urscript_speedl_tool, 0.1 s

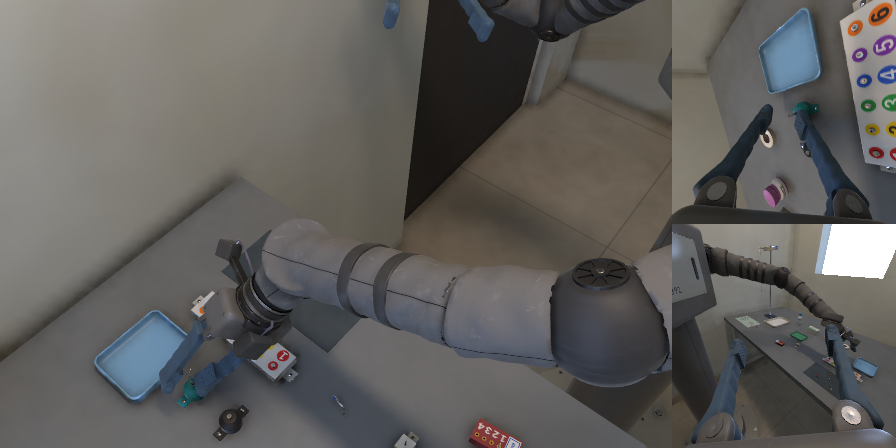R 139 515 785, 11 7 -99, -96 -23 -12, 124. L -197 780 384, -63 74 -22, 70 67 24, 36. Camera 831, 0 77 64, 100 1 0

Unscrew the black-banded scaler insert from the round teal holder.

speedl(in_tool([0.000, 0.000, 0.000, 0.00, 0.00, 0.00]), a=5) # right
rq_move(0) # right
speedl(in_tool([0.020, 0.002, -0.002, 0.00, 0.00, 0.00]), a=5) # left
rq_move(181) # left
